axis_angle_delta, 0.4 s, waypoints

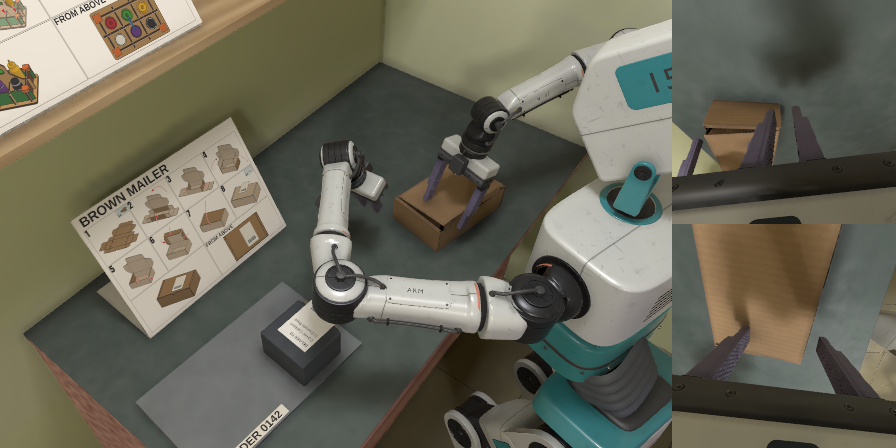R 431 46 90, 5 27 -96, -99 -8 -7, 99. L 527 193 116, 15 -45 -88, 94 35 -2, 24. Base. Camera -247 830 1130, 56 -39 -74, -58 -82 0

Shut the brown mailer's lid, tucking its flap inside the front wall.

right position: -0.1 -0.1 -1.2; rotation: -0.07 0.97 0.22 3.2; gripper: 9.8
left position: -5.1 8.2 1.0; rotation: 0.37 0.18 0.91 30.8; gripper: 4.3
base: 0.0 0.0 0.0
